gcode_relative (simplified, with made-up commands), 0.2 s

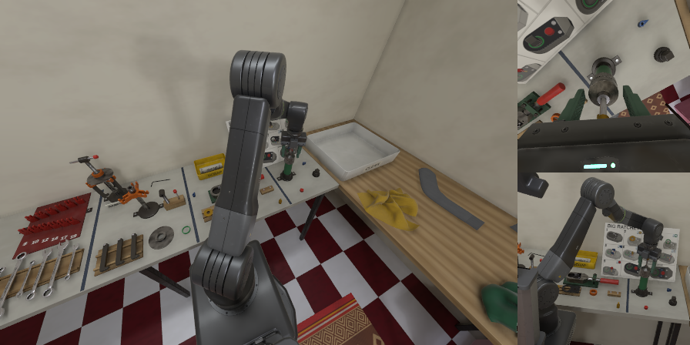R 472 -416 162, 0 0 -100, -45 -89 0, 62. Camera -78 -31 719, 64 -25 -72, -36 -93 0

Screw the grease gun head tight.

G91 G1 X-0.4 Y-0.1 Z1.1
